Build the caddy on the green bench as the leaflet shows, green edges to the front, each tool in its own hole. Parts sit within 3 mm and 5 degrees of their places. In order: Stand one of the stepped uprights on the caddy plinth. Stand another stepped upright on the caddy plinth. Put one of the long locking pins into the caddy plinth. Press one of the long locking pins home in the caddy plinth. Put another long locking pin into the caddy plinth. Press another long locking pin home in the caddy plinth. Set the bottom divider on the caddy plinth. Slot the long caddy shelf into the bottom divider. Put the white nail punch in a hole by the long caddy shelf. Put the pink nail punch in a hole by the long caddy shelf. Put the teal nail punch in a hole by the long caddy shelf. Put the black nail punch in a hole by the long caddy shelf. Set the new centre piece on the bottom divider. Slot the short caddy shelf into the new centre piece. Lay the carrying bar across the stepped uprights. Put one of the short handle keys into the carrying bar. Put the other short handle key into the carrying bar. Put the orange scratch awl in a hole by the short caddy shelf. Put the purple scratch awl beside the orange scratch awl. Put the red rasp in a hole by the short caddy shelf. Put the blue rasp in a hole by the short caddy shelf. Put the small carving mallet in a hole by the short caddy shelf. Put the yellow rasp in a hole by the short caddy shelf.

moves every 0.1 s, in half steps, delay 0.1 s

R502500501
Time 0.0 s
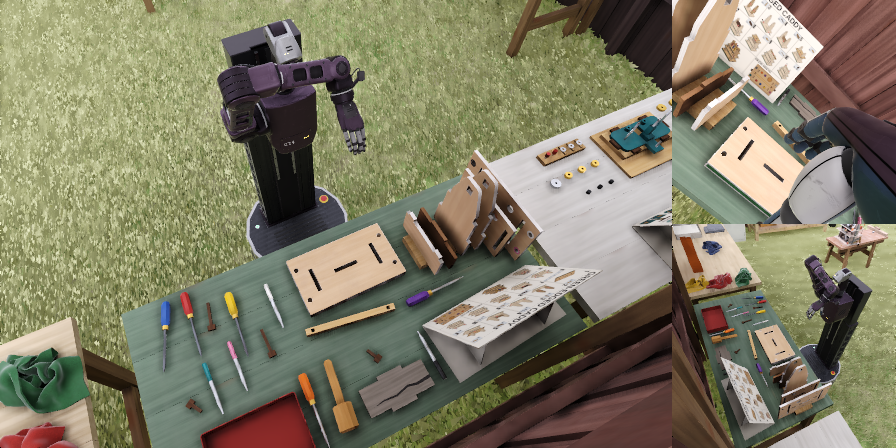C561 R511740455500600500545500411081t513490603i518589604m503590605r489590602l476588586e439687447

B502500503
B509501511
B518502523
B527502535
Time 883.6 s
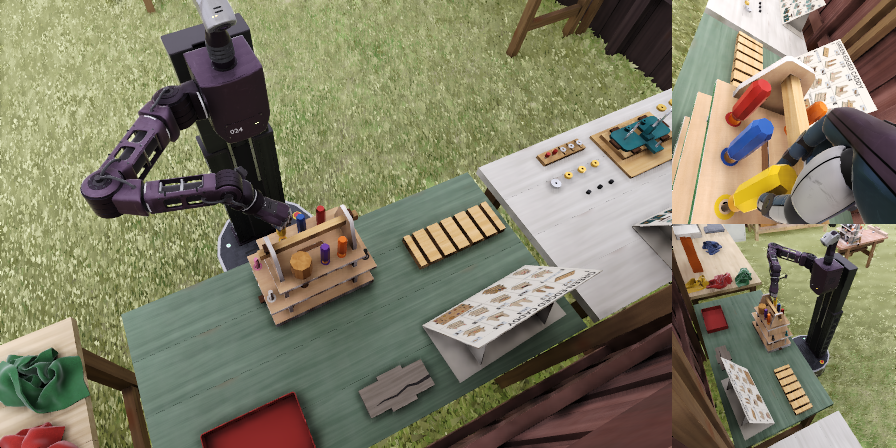C561 R461750388501600501600499493011t513522604i513555605m505538553r491536547l481535543e371703381

R501530503
R501518503
hold
R501502503500500500500
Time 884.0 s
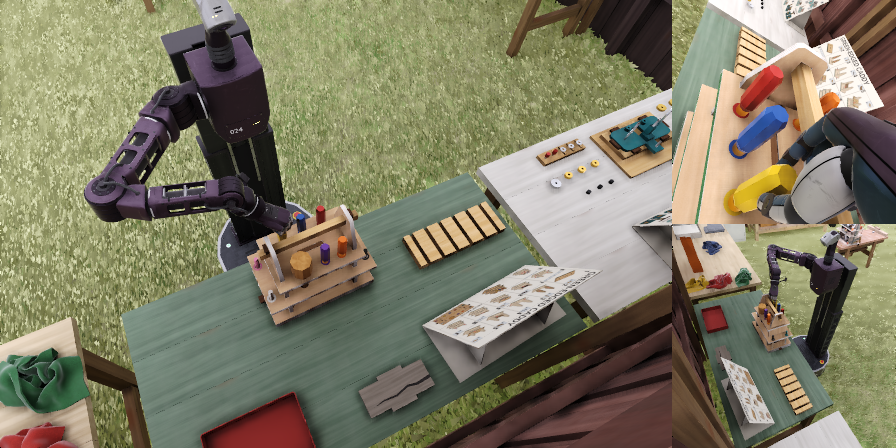C561 R461754388501600501600499493011t513522604i513555605m505538553r491536547l481535543e371706381

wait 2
Rt500506499i501495499
Rt501500500i500499500
Rt500498500i500502500
Rt500496500i500504500
Rt500492500i500509500m500499502r500500501l500500501
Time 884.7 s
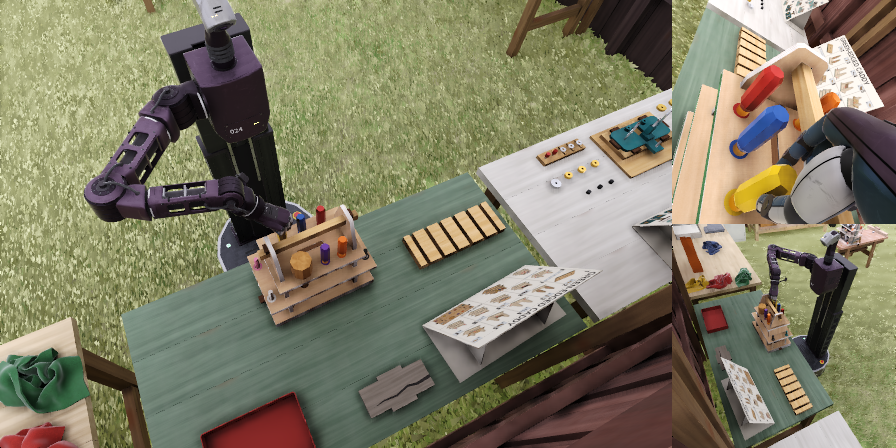C561 R461754388501600501600499493014t514520604i513557605m505538553r491536547l481535543e371706381

Rm500500505r501497503l501498502
Rt500496500m500500505r500498505l501498504
Rt499499500m500500505r500499503l500499503
Rm500499504r500500502l500500502
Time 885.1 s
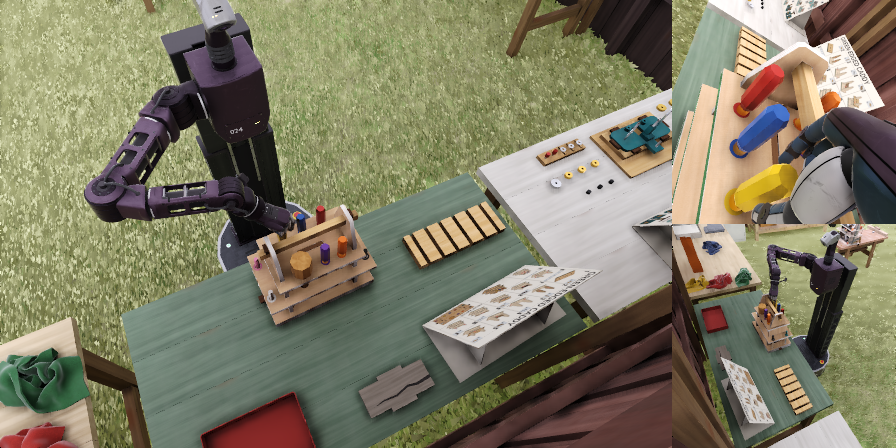C561 R461755388501600501600499493025t513514604i513565605m505538557r492534551l482533546e371706381

Rm500499504r500500502l500500501
R501488503l501500501
R499468502r500500502l500500501
R497444501r500500502l500500501
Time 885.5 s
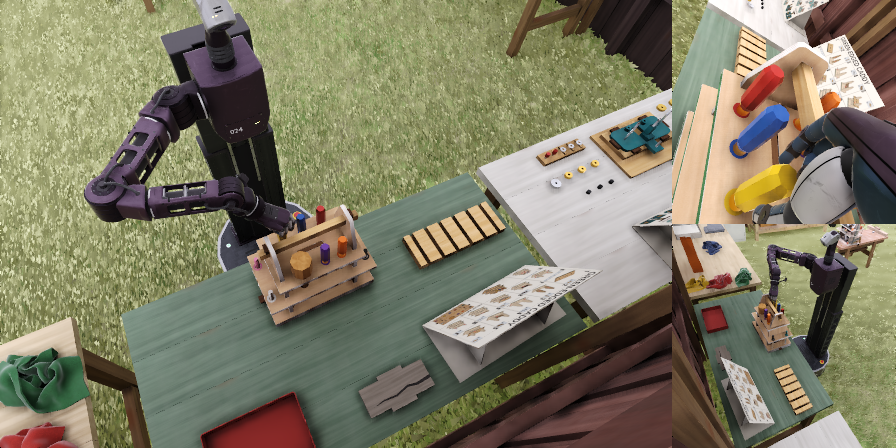C561 R461753388501600501600499493025t513514604i513565605m505536562r492534553l482533547e371705381

R496426503l500500501
R498424504r500500502l501500501
R501434503r500500501l501500501e495464506
R502456501l500500501
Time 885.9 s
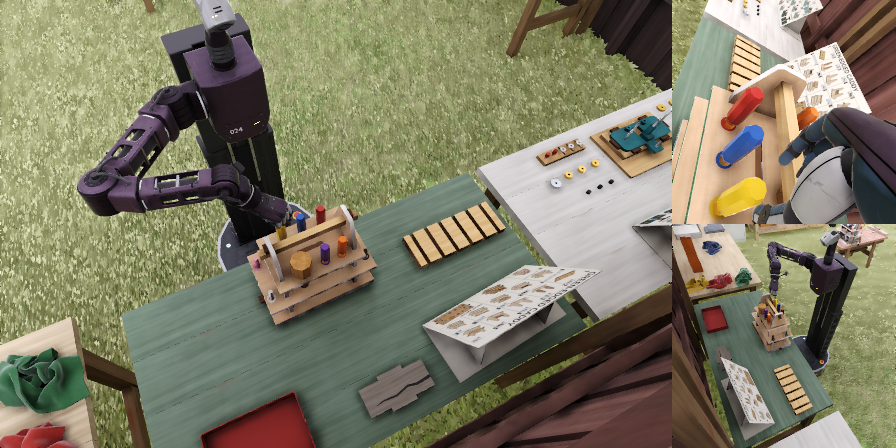C561 R460739388501600501600499493025t513514605i513565605m505537562r492534555l482533549e370698382

Rl500500501
hold
hold
R496474509
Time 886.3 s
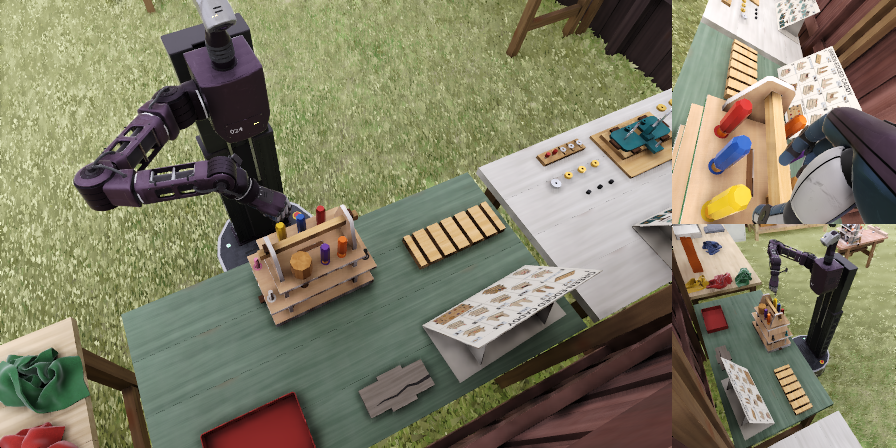C561 R460736388501600501600499493025t513514605i513565605m505537562r492534555l482533550e370696382

R488452519
R475446550
R462458581
R455466598
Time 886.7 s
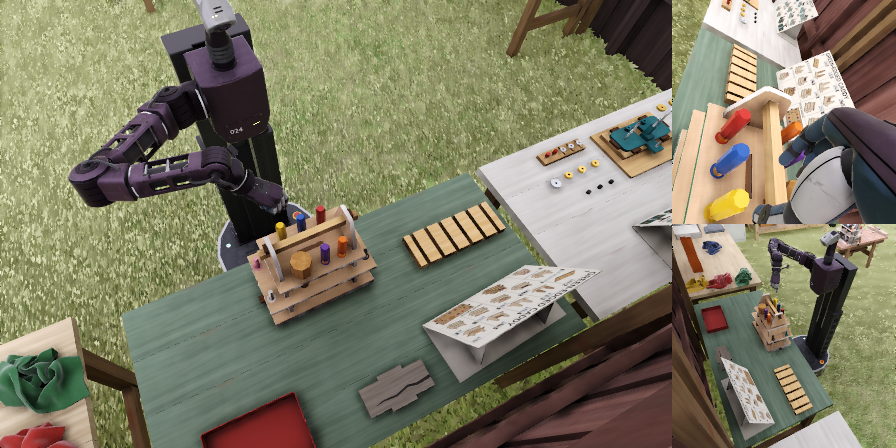C561 R456728394501600501600499493025t513514605i513565605m505537562r492534555l482533550e366692385

R455468598e471466521
R462474586
R470480568
R485488539
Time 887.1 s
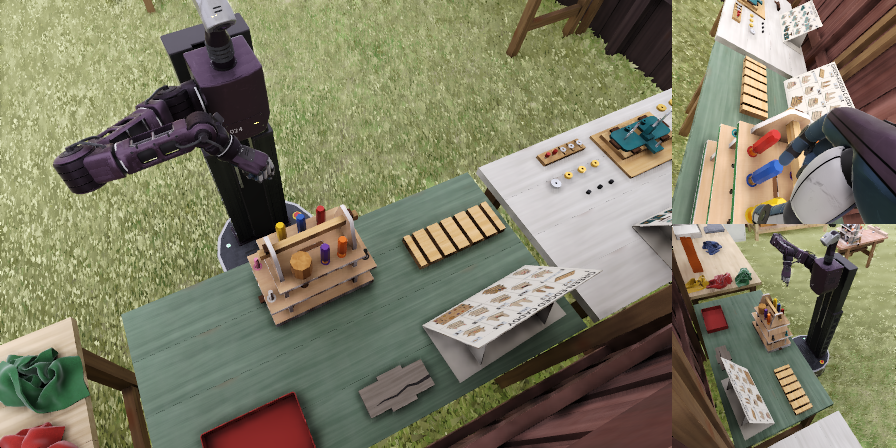C561 R448722412502600500600498493025t513514604i513565605m505537562r492534555l482533550e362686388

hold
hold
hold
hold
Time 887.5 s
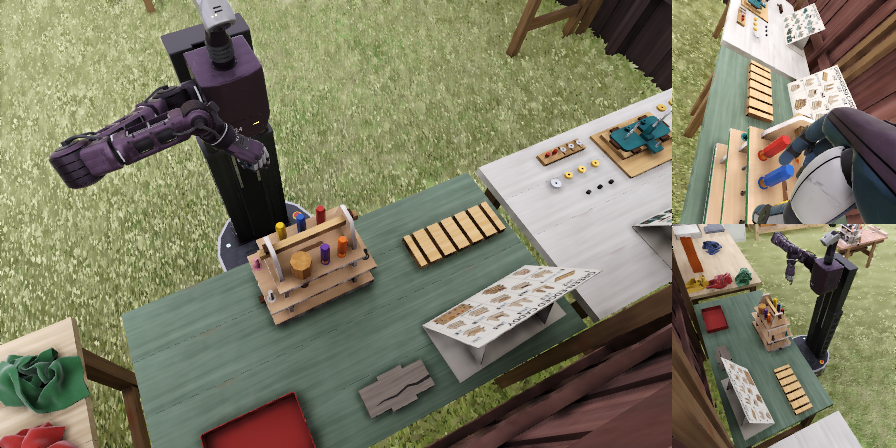C561 R446721415501600501600499493025t513514605i513565605m505537562r492534555l482533550e362685389

hold
hold
hold
hold
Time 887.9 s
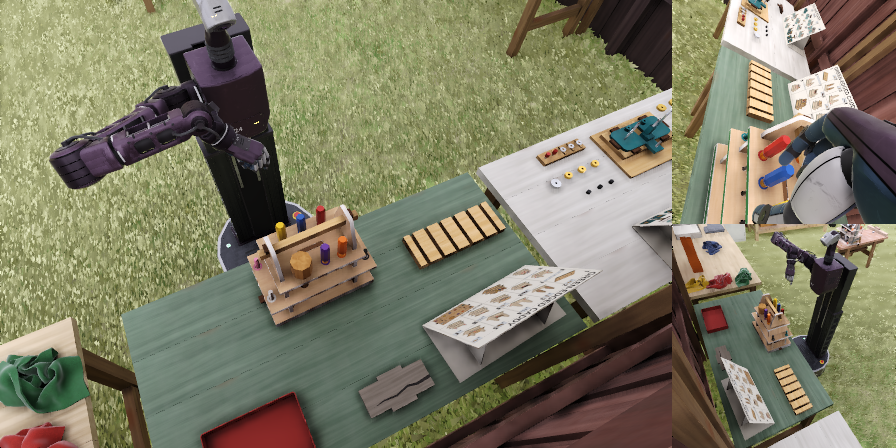C561 R446721415501600501600499493025t513514605i513565605m505537562r492534555l482533550e362685389

hold
hold
hold
hold
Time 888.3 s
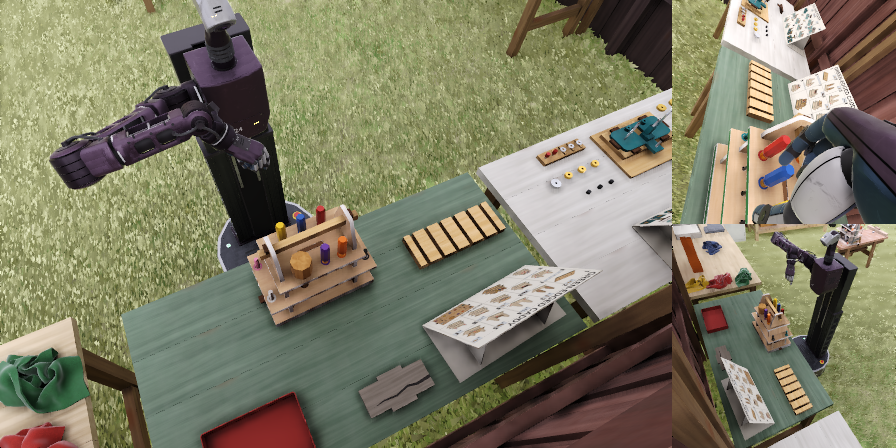C561 R446721415501600501600499493025t513514604i513565605m505537562r492534555l482533550e362685389

done
